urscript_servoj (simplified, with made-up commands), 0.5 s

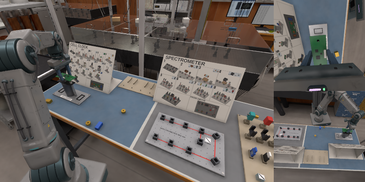R joints -33 21 -8 84 3 76 130, 521 238 165, 0 0 -100, -97 26 0, 49. Torso joints 424. Base. Camera -78 -333 595, 77 16 -62, 19 -98 -1
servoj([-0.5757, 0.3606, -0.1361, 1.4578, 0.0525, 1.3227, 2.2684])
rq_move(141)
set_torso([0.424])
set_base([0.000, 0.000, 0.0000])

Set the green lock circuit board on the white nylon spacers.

servoj([-0.5913, 0.3945, -0.1300, 1.4254, 0.0546, 1.3210, 2.2907])
rq_move(153)
